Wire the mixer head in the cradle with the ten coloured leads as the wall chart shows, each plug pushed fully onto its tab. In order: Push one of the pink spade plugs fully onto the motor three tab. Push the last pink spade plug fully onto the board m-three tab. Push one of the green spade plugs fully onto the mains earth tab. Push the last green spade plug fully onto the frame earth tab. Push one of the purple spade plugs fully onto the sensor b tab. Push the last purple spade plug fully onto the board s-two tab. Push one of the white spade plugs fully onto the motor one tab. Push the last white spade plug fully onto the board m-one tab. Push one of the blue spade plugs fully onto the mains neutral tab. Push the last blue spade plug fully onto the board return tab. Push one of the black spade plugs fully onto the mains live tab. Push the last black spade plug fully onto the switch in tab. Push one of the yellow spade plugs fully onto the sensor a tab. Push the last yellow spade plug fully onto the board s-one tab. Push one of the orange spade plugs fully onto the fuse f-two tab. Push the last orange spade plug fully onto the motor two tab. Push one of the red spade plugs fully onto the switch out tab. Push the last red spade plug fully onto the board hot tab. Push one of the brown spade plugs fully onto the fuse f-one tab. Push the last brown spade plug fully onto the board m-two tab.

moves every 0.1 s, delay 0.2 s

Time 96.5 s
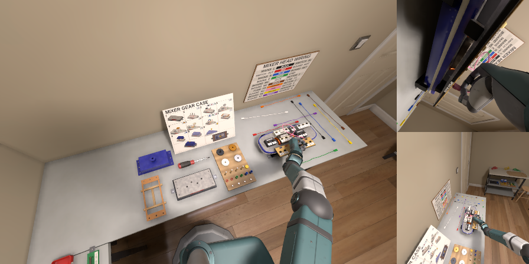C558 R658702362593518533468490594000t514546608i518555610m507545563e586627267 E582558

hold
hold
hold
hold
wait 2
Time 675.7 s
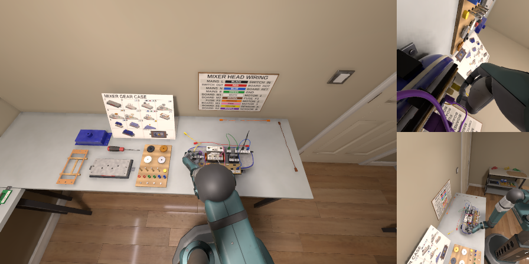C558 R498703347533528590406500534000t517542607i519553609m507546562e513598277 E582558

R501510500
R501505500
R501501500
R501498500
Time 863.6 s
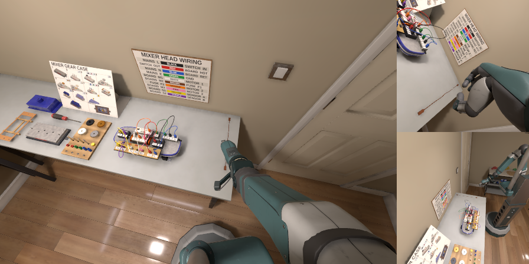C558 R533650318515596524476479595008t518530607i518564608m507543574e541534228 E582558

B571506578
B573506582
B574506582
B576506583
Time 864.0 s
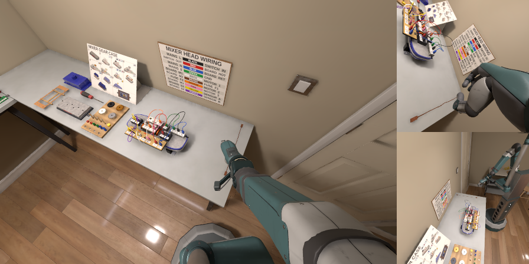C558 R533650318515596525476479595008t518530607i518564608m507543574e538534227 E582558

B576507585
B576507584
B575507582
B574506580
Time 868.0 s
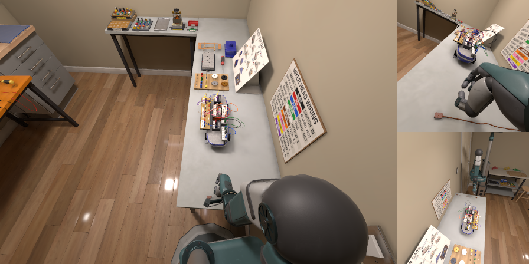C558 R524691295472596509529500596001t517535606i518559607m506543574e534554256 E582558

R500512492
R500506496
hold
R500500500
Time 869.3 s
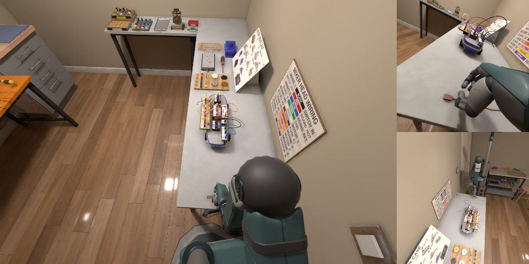C558 R523705289472596508527500596001t517535606i518559607m506543574e532569268 E582558

R499507498498500500500
R498513496496499500500
R498517496496499500500
R499518497497500500500
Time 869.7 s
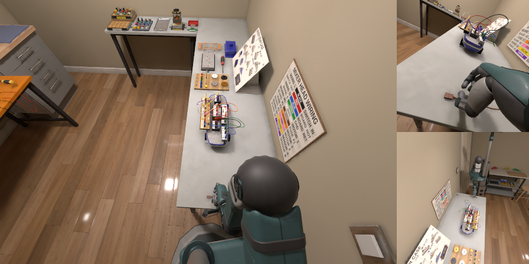C558 R522707289472596506527502596001t517535606i518559607m506543574e532569268 E582558

R499515499498500500500
R500510499
R500505499
R500502500
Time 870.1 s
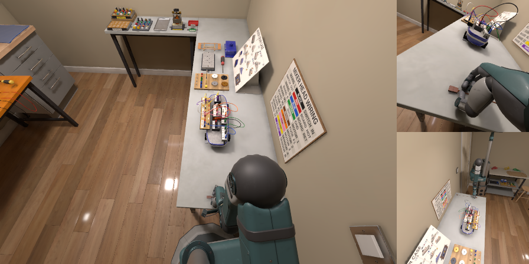C558 R522714287472596502526506596001t517535606i518559607m506543574e531575271 E582558

Ri500500501
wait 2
R499500499
R498500499t500505500i500496501
R498501499
Ri500495500
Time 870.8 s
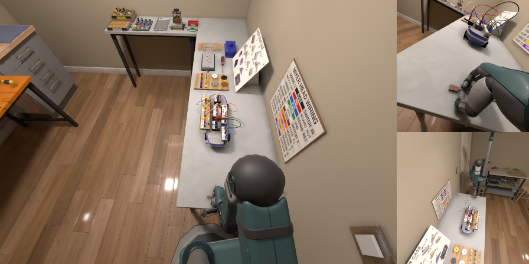C558 R522715287472596502526505596001t517534606i519559607m506543574e531577272 E582558

R499501499500500500500i500495500
Rt500502500
Rt500503500i500496500
Rt500504500i501495499
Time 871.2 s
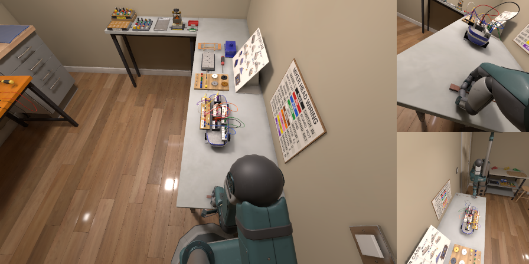C558 R521715287472596502526505596000t517539606i519554608m506543574e530577272 E582558

Rt500502499i500497499
Rt501511493i502490493m500500498
Rt503520485i504481485m500500497
R500501500t505527478i506475478m500500497
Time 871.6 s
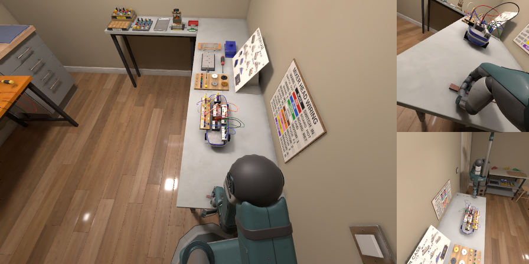C558 R521715287472596502526505596000t518539607i519553609m506543574e530577272 E582558

Rm500500497
Rt504525480i505477480m500500497
Rt503522484i504480484m500500497
Rt503518487i504483487m500500497
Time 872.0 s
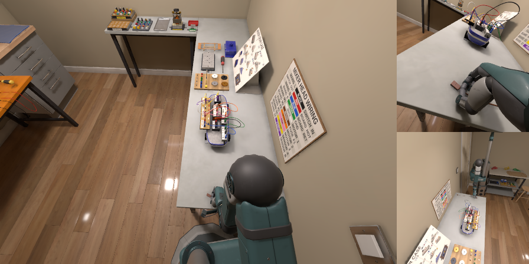C558 R521715287472596502526505596000t518541606i519551608m506543571e530577272 E582558

Rt502515491i503486491m500500497
Rm500500497
Rt502516489i503485489m500500497
Rt503519487i504483487m500500497
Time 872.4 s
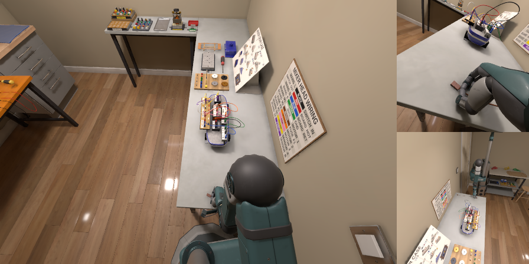C558 R521715287472596502526505596000t518540607i519552608m507543567e530577272 E582558

R500500499t503523483i505480483m500501498
R500494499t504525481i506478481
R500486500m500501499
R502478500500501500500t503521485i505481485m500501498
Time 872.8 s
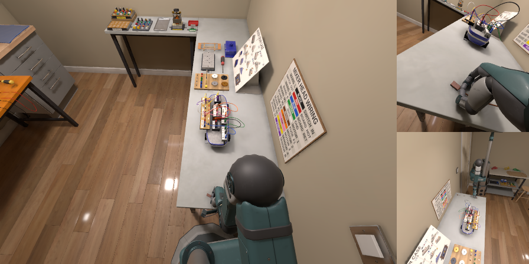C558 R521715287472596502526505596000t518540607i519552608m507544564e530577272 E582558

R503474500t503518488i504484488
R504474502500501500500t502514491i503487491m500501498
R504476504500501500500m500501500
R503480506500501500500
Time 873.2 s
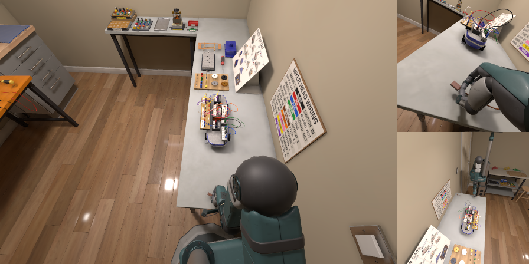C558 R522706287472596502527505596000t518540607i519552608m507545562e531568267 E582558

R503484507500501500500m500500501
R502488507500501500500
R502491505
R501495503
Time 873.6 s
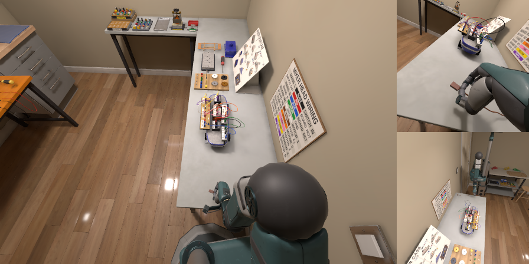C558 R523698290472596503528505596000t518540607i519552608m507546562e533559261 E582558

hold
hold
hold
R504492504
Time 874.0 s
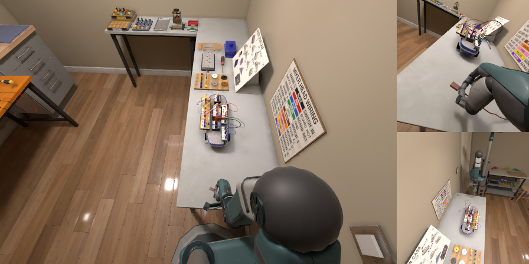C558 R524695291472596503529505596000t518540607i519552608m507546562e534556259 E582558

R508483509501500499500
R512472513502500497500
R516464515502500496500
R520457515502500496500
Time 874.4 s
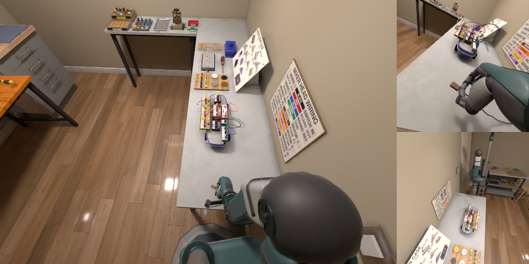C558 R526691294473596504529504596000t518540607i519552608m507546562e535553256 E582558

R522453514503500495500
R523451511503499494500
R524451508502499494500
R525452509502499494500
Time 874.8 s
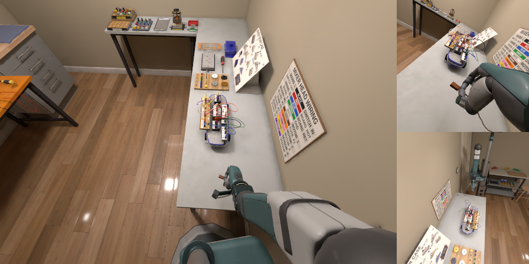C558 R534672300479598508529498596000t518540607i519552608m507546562e539541240 E582558

R526456513503498493500
R527462524503497492500
R527469534502497492500
R528476541502496492500t502515490i503486490
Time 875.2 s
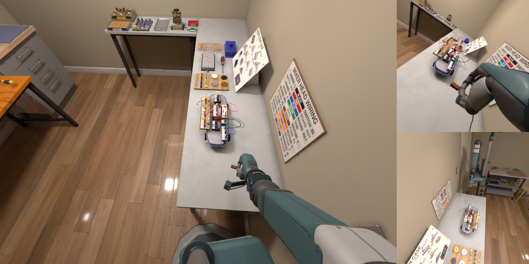C558 R545652305489599511526492596000t518540607i519552608m507546562e542532221 E582558

R528482544502496491500t503518487i504483487
R527484545503495491500t503521485i505481485
R527485545503495491500t503523483i505479483
R526486544502495491500t504525480i506478480
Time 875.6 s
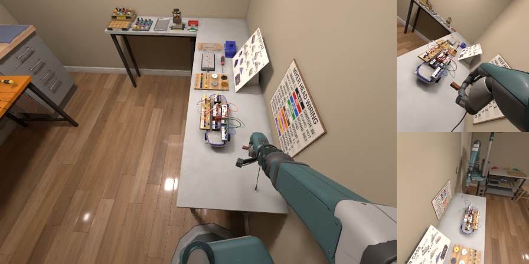C558 R557643323500599513519487597000t518540607i519552608m507546562e544533223 E582558

R525486543502495491500t505527478i507476478
R523487540502496492500i506476478
R521488535502496493500
R517490529502497494500
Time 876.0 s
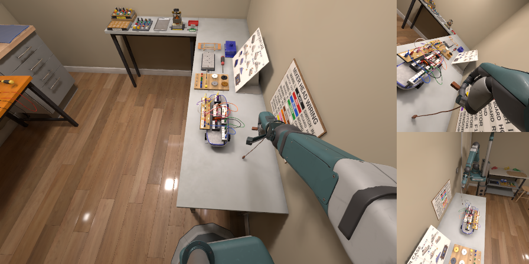C558 R568636342512598516510483598000t518541607i519552608m507546562e547537233 E582558

R514492523502497495500
R510494516501498496500t504525479i506477479
R507496511501499497500t503522483i505479483m500500499
R503498506t503519486i504482486m500501498
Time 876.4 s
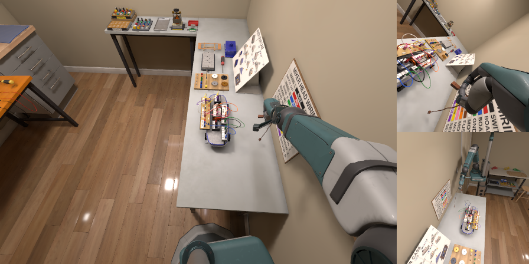C558 R575633354519596518503481598000t518541607i519552608m507546562e550542241 E582558

Rt502515490i503486490
Rt502514491i503487491m500499500
Rm500499501
Rm500499502
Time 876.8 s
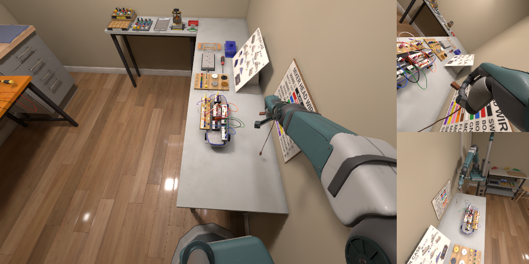C558 R576632356521596519502480598000t518541607i519552608m507546560e551543243 E582558

R500500500500500500500
B499500499
B497500496
R500499499 B492500491
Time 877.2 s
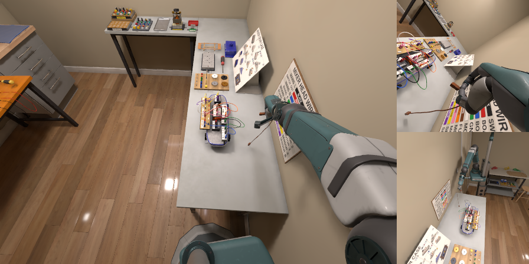C558 R576632356521596519502480598000t518540607i519552609m507545562e551543243 E582558

B487500485
B482500479
R500500499 B477501473
B472501467
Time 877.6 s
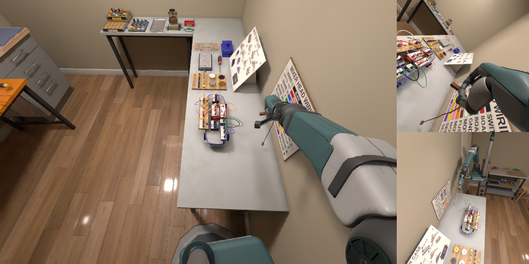C558 R576632356521596519502480598000t518540607i519552609m507545562e551543243 E582558

B467501463
B463501460
B459502453
R501500500 B456502448
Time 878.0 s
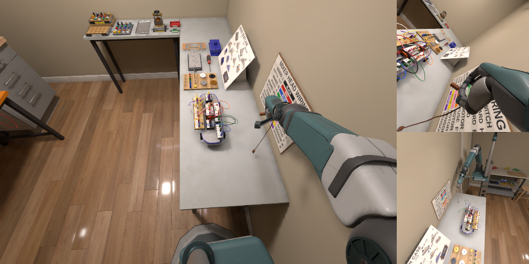C558 R576632356521596519502480598000t518540607i519552609m507545562e550543243 E582558

B452503444
B448503440
B443503436
B440504433
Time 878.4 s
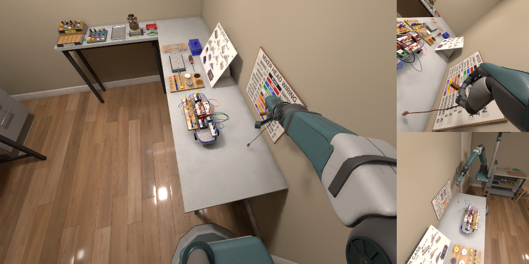C558 R576632356521596519502480598000t518540607i519552609m507545562e552543244 E582558

B438504428
B436505426
R501500500 B433505424
B431505421
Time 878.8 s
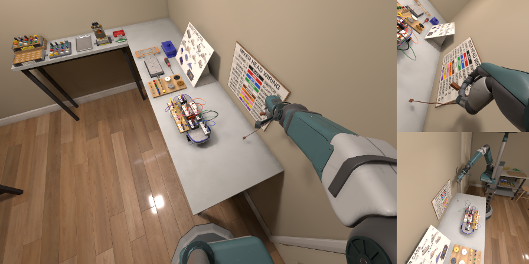C558 R576632356521596519502480598000t518540607i519552609m507545562e553543244 E582558

R500499499500500500500 B429506420
B427506416
B426506416
B426506416
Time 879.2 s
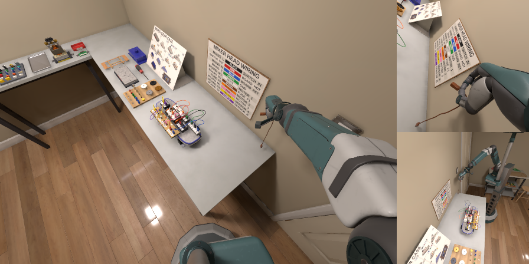C558 R577632356521596519503480598000t518540607i519552609m507545562e553543244 E582558

B425507414
B425507414
B425507415
B426507417
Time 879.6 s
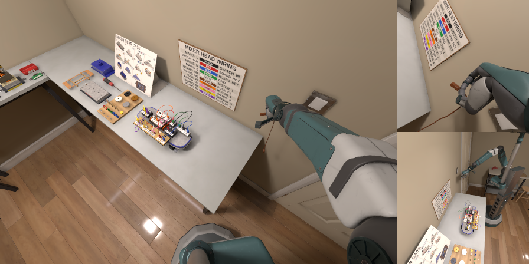C558 R577632356521596519503480598000t518540607i519552609m507545562e553543244 E582558

B425507416
B427507418
B428506420
B430506423
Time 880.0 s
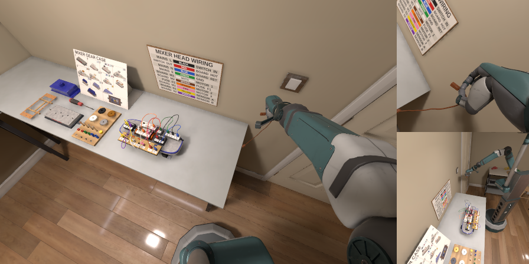C558 R577632356521596519503480598000t518540607i519552609m507545562e553543244 E582558

B432506425
B435505428
R501501501 B437505432
B440504435
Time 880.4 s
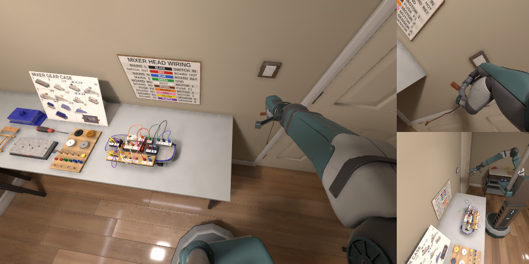C558 R577632356521596519503480598000t518540607i519552609m507545562e553543244 E582558

B443504439
B446503443
B450503447
R500500500 B454503451
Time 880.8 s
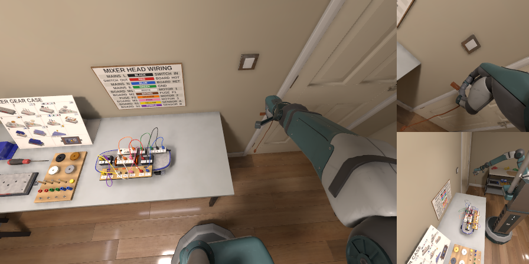C558 R577632356521596519503480598000t518540607i519552609m507545562e553543244 E582558

B458502456
B462502463
B466501466
R500500500 B471501471
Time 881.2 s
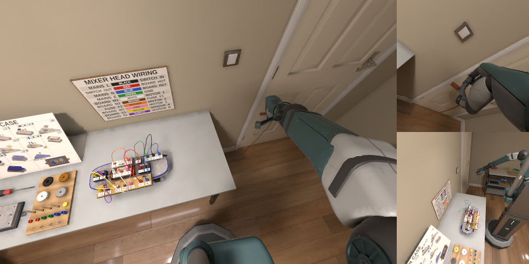C558 R576632356521596519502480598000t518540607i519552609m507545562e552543244 E582558

B476501477
B480500482
B484500486
R499499500 B489500490
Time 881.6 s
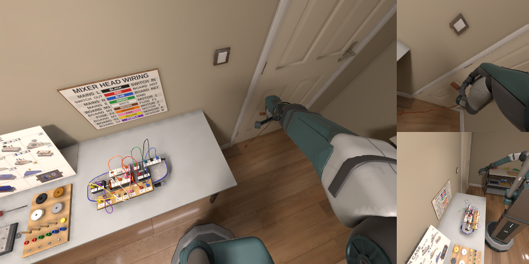C558 R576632356521596519502480598000t518540607i519552609m507545562e551543243 E582558

B495500494
R501500500 B496500500
B488500509
B475500523
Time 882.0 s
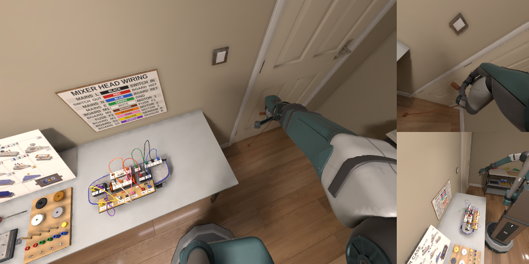C558 R576632356521596519502480598000t518540607i519552609m507545562e550543243 E582558

R495499500 B461499542
Rt503517488i504484488 B450497556
R498499500 B442496564
Rt502514490i503487490 B438496566
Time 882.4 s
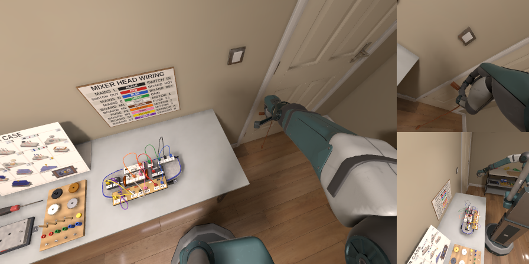C558 R575632356520596519502480598000t518540607i519552609m507545562e554543243 E582558

B438495565
B442495562
B449496553
R502500499500500500500 B458497541
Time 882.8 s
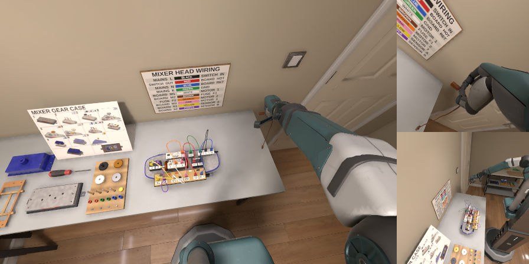C558 R576632356521596519502480598000t518540607i519552608m507545562e555543242 E582558

Ri503487491 B471498528
B486498513
R504500500
hold
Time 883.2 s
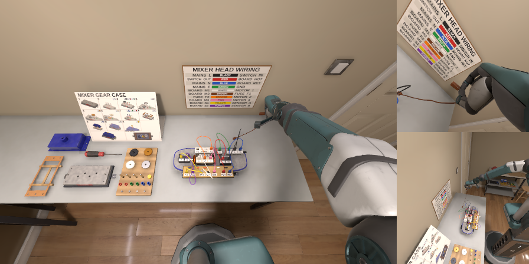C558 R577632356521596519502480598000t518540607i519552608m507545562e552543243 E582558

hold
hold
hold
hold
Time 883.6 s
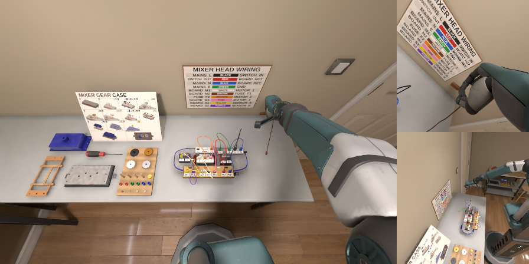C558 R576632356521596519502480598000t518540607i519552608m507545562e551543243 E582558

hold
hold
hold
B500500500
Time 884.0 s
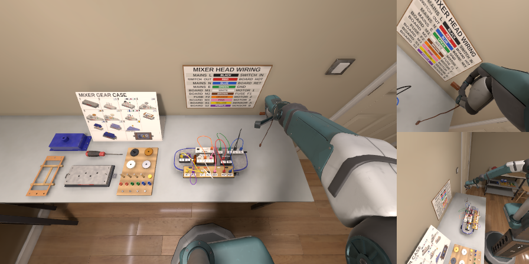C558 R576632356521596519502480598000t518540607i519552608m507545562e551543243 E582558

hold
hold
hold
hold
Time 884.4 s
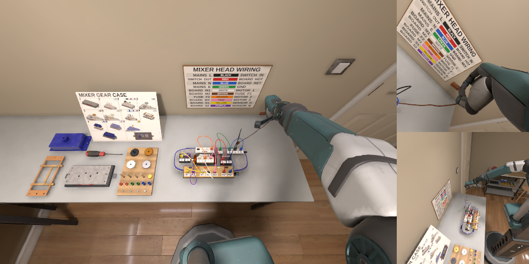C558 R576632356521596519502480598000t518540607i519552608m507545562e551543243 E582558

hold
hold
hold
hold
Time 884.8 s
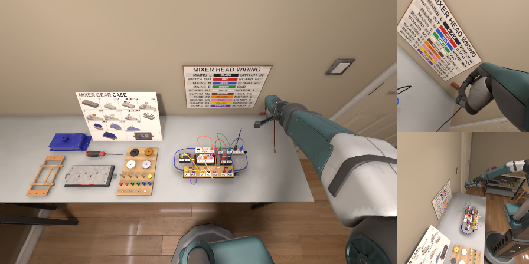C558 R576632356521596519502480598000t518540607i519552608m507545562e551543243 E582558

hold
hold
hold
hold
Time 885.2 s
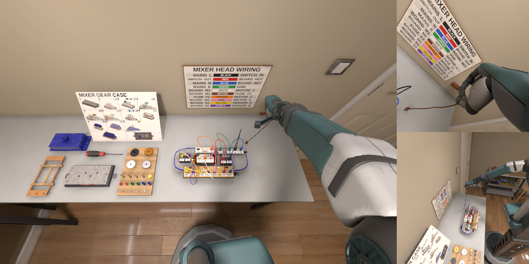C558 R576632356521596519502480598000t518540607i519552608m507545562e551543243 E582558

hold
hold
hold
hold
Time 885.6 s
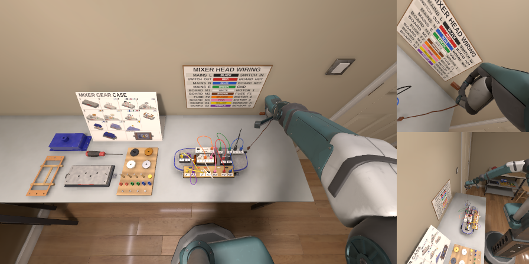C558 R576632356521596519502480598000t518540607i519552608m507545562e551543243 E582558

hold
hold
hold
hold
